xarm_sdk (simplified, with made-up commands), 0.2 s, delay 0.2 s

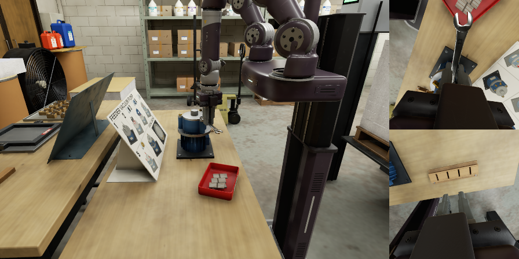R 272 -405 231, 1 0 -100, 1 -100 0, 20. L 295 15 187, 0 0 -100, 94 35 0, 12. Base. Camera 373 894 534, -2 -92 -40, -100 3 -1
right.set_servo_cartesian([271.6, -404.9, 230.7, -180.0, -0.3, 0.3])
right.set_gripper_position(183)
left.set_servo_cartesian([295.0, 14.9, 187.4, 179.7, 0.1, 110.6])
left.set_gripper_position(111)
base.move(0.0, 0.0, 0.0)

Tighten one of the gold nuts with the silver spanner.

right.set_servo_cartesian([271.4, -404.8, 230.4, -180.0, -0.4, 0.3])
left.set_servo_cartesian([312.9, 17.8, 187.9, 179.9, 0.2, 95.2])
left.set_gripper_position(4)
base.move(0.1, 0.2, 0.0)
